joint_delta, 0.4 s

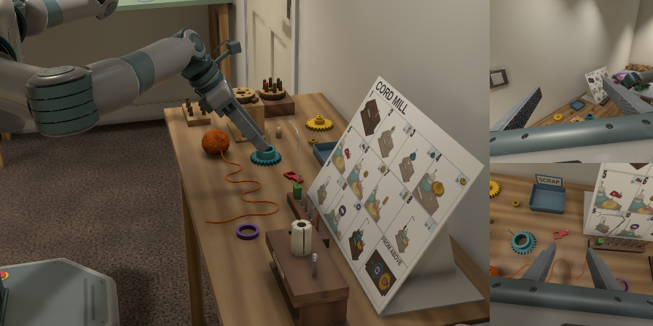R joints 111 66 -107 121 -114 70 64, 642 -384 126, 58 -6 -81, -8 -100 2, 64. L joints 73 53 -17 139 -102 67 45, 499 159 469, 68 -73 -7, -72 -68 12, 128. Torso joints 571. Base. Camera 345 -1625 727, 19 87 -46, 98 -22 -2

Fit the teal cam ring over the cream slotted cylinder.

R459370515391649385230500 L500500500500500500500500 B500500500
